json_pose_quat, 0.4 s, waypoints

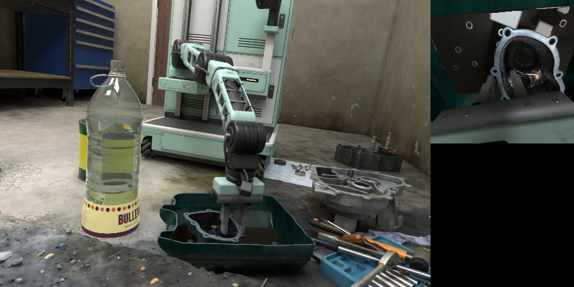R 806 241 40, 0 0 -100, 52 -85 0, 34. Camera 1475 327 390, -95 -22 -22, -24 96 11
{"arm": {"position": [0.806, 0.241, 0.040], "rotation": [0.001, 0.962, 0.273, -0.002], "gripper": 0.034}}

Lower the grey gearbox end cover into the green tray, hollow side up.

{"arm": {"position": [0.805, 0.241, 0.047], "rotation": [-0.001, 0.962, 0.273, -0.002]}}
